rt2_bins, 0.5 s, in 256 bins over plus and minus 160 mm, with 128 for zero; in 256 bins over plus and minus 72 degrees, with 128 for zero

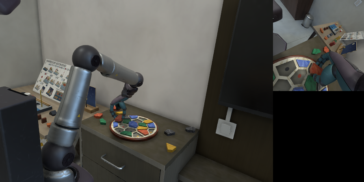R 504 36 49, 8 -13 -99, -16 98 -14, 28, tips 14 25 124, 23 68 125, 6 68 125, -10 43 56, -22 42 51. Base. Camera -351 -512 548, 84 44 -32, 48 -87 6

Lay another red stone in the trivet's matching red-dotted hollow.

0 126 129 120 129 129 128 221 128 128 128 128 128 128 128 128 128 128 128 128 128 128 128 128 128 128
